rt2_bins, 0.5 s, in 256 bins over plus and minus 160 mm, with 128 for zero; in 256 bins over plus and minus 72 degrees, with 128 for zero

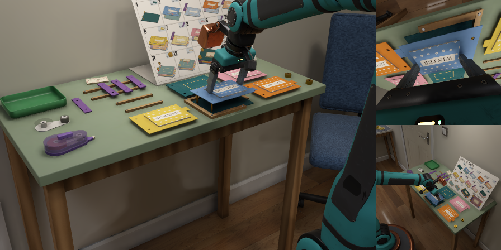R 528 -211 854, 33 -8 -94, 25 97 0, 99. Camera -173 749 1340, 59 -67 -46, -75 -66 0

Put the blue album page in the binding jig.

0 128 127 124 128 128 128 51
